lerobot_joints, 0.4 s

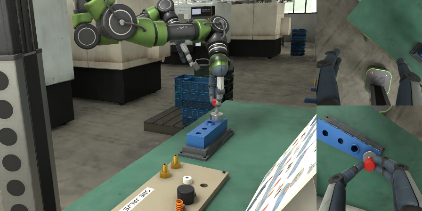R joints -24 25 65 -38 -105 -74, 569 -78 129, -3 -1 -100, -3 100 -1, 20, tips 0 -20 145, 12 17 146, -12 18 146. L joints 12 -4 116 40 -95 84, 507 237 219, 37 7 -93, 8 -100 -4, 126, tips 0 75 145, 12 -74 147, -12 -74 147. Torso joints 831. Base. Camera 376 -1107 397, 0 97 -26, 100 -1 -3
{"right_j1.pos": -23.7, "right_j2.pos": 24.9, "right_j3.pos": 65.3, "right_j4.pos": -38.1, "right_j5.pos": -105.1, "right_j6.pos": -74.1, "right_grip.pos": 16, "right_thumb_x.pos": 0.0, "right_thumb_y.pos": -19.5, "right_thumb_z.pos": 145.1, "right_index_x.pos": 11.5, "right_index_y.pos": 17.1, "right_index_z.pos": 146.4, "right_middle_x.pos": -11.5, "right_middle_y.pos": 17.9, "right_middle_z.pos": 146.3, "left_j1.pos": 11.8, "left_j2.pos": -4.1, "left_j3.pos": 116.1, "left_j4.pos": 40.1, "left_j5.pos": -94.5, "left_j6.pos": 84.1, "left_grip.pos": 100, "left_thumb_x.pos": 0.0, "left_thumb_y.pos": 75.2, "left_thumb_z.pos": 145.4, "left_index_x.pos": 11.5, "left_index_y.pos": -74.1, "left_index_z.pos": 146.5, "left_middle_x.pos": -11.5, "left_middle_y.pos": -74.1, "left_middle_z.pos": 146.5, "t1.pos": 831.5, "forward.pos": 0.0, "left.pos": 0.0, "turn_left.pos": 0.0}

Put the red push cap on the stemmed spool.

{"right_j1.pos": -23.7, "right_j2.pos": 25.6, "right_j3.pos": 62.3, "right_j4.pos": -37.9, "right_j5.pos": -103.6, "right_j6.pos": -73.0, "right_grip.pos": 4, "right_thumb_x.pos": 0.0, "right_thumb_y.pos": -13.6, "right_thumb_z.pos": 143.3, "right_index_x.pos": 11.5, "right_index_y.pos": 11.6, "right_index_z.pos": 144.5, "right_middle_x.pos": -11.5, "right_middle_y.pos": 13.3, "right_middle_z.pos": 145.5, "left_j1.pos": 11.8, "left_j2.pos": -4.1, "left_j3.pos": 116.1, "left_j4.pos": 40.1, "left_j5.pos": -94.5, "left_j6.pos": 84.1, "left_grip.pos": 100, "left_thumb_x.pos": 0.0, "left_thumb_y.pos": 75.2, "left_thumb_z.pos": 145.4, "left_index_x.pos": 11.5, "left_index_y.pos": -74.1, "left_index_z.pos": 146.5, "left_middle_x.pos": -11.5, "left_middle_y.pos": -74.1, "left_middle_z.pos": 146.5, "t1.pos": 831.5, "forward.pos": 0.0, "left.pos": -0.2, "turn_left.pos": 0.0}
